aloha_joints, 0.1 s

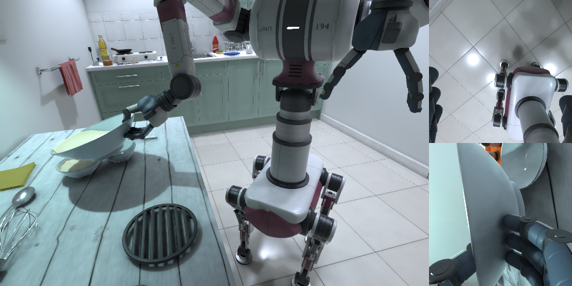R joints 124 9 13 111 -109 -68 -19, 550 -382 939, 36 -76 -53, -24 48 -84, 5, tips 0 -10 144, 23 11 147, 0 13 147, -23 11 147. L joints 138 49 55 122 114 77 -28, 427 222 1074, 0 0 -100, 0 -100 0, 126, tips 0 76 145, 23 -74 147, 0 -74 147, -23 -74 147. Torso joints 227. Camera 959 205 1210, -74 -49 -45, -53 85 -5
[2.416, 0.851, 0.953, 2.132, 1.997, 1.338, -0.496, 1.00, 0.000, 0.076, 0.145, 0.023, -0.074, 0.147, 0.000, -0.074, 0.147, -0.023, -0.074, 0.147, 2.173, 0.154, 0.234, 1.939, -1.910, -1.194, -0.327, 0.04, 0.000, -0.010, 0.144, 0.023, 0.011, 0.147, 0.000, 0.013, 0.147, -0.023, 0.011, 0.147, 0.227]

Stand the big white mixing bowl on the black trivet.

[2.418, 0.855, 0.950, 2.135, 1.996, 1.337, -0.498, 1.00, 0.000, 0.076, 0.145, 0.023, -0.074, 0.147, 0.000, -0.074, 0.147, -0.023, -0.074, 0.147, 2.057, 0.053, 0.208, 1.891, -1.929, -1.322, -0.206, 0.00, 0.000, 0.012, 0.131, 0.023, -0.006, 0.140, 0.000, -0.006, 0.139, -0.023, -0.006, 0.140, 0.227]
